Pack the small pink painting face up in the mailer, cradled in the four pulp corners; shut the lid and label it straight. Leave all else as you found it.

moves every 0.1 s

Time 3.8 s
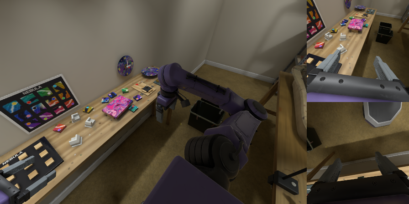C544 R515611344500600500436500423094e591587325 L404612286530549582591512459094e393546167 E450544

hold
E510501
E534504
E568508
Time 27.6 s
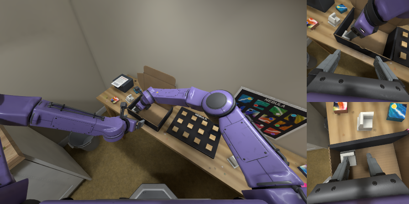C550 R474661373459587529557500582049e553575308 L474642338522573564594500467094e395552290 E500550

R505496501
R511492502
R514489501
R513487498
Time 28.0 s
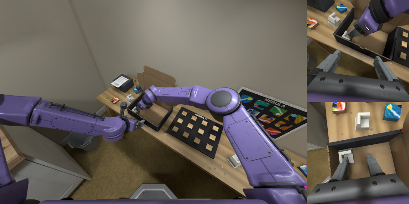C550 R477658373459586529557500582049e556573309 L474642338522573564594500467094e395552290 E500550

R514481495
R518476494
R520473493
R519475493
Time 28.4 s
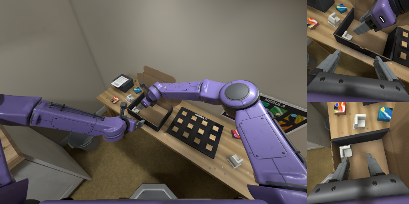C550 R484650371459586529557500582049e563565308 L474642338522573564594500467094e395552290 E500550

R514480494
R509487497
R505493499
R502498499
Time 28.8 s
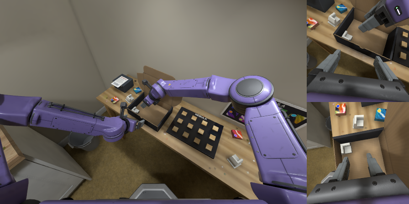C550 R487646370459587529557500582049e568560307 L474642338522573564594500467094e395552290 E500550

hold
hold
hold
R498496494497505499509 L502500495500501500500
R496492485493512499500 L504500490500502500500
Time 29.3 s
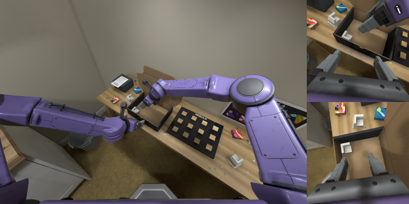C550 R486645369460587528560501580058e568560307 L474642337523573564594500467094e395552290 E500550

R494485472488523498500e483467493 L506500483500503500500
R494482461483533497500 L506500479500504500500
R502482457480540496500 L506499481
R513487459480544495500 L504500486500503500500
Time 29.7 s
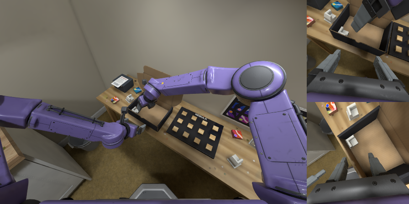C550 R485640358471593524583511555058e562547304 L476642332525573563593500463094e395552290 E500550

R530495466481546494500 L503500493
R545502473482548494500e502477489
R556507478483549493500
R560509479485549492500
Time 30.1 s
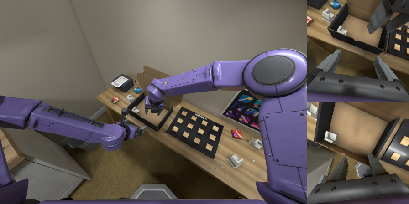C550 R501639346491599513599510490058e562538300 L477642330526573563592500462094e395552290 E500550

R562509480487549491500
R562509479488549490500
R562509480490550488500e507489493
R561509480491550487500e504491494
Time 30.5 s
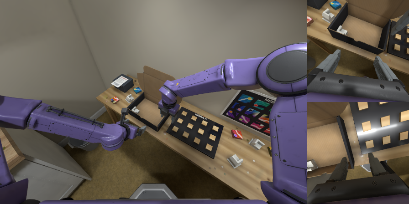C550 R523643339507600499576494435058e567534297 L477642330526573563592500462094e395552290 E500550

R561509480493550485500e502492494
R561509479494549485500e503494496
R561509480496549483500
R561508480497549482500
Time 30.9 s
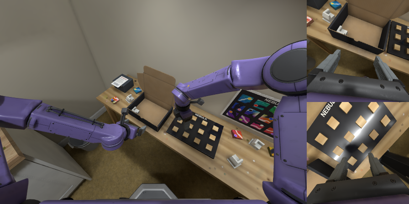C550 R544646332521597484522479405058e568532295 L477642330526573563592500462094e395552290 E500550

R561508480498548480500
R560508480500548479500
R560508480501547478500
R558508479501546477500
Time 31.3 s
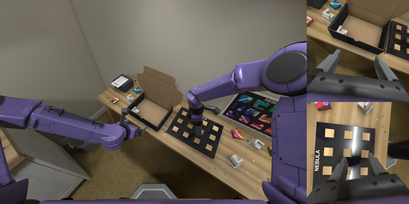C550 R566649325530590468460482410058e568532296 L477642330526573563592500462094e395552290 E500550

R555507481501543478500
R549506483501538479500e497509506
R537504488502529484500
R524502491501519489500
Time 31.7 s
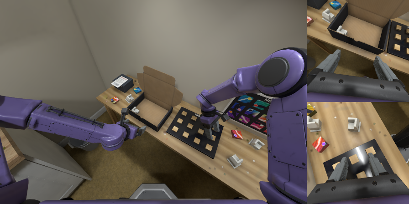C550 R582651319533583455423497437058e568535298 L477642330526573563592500462094e395552290 E500550

R511501495501509494500
hold
R501500500
hold
hold
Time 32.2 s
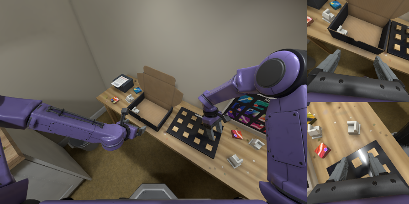C550 R584651319534582454419500441058e568536298 L477642330526573563592500462094e395552290 E500550

B500500495
B500500481
L501500500 B500500461
R502500499 B500500446
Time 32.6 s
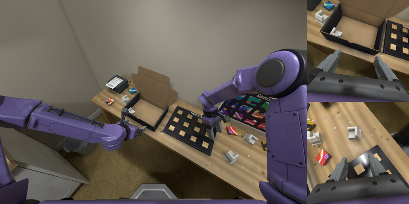C550 R584651319534582454420500441058e567536299 L477642330526573563592500462094e394552288 E500550

B500500440
R502501499500501500500 B500500445
R500500499 B500500459
B500500479
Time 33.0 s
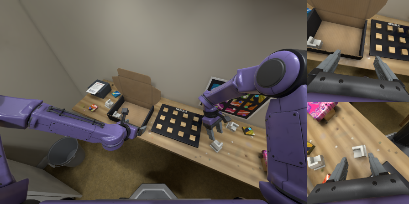C550 R584651318534582454419500441058e567536299 L477642330526573563592500462094e394552290 E500550

R498499500
R497499501 L498500500
hold
hold
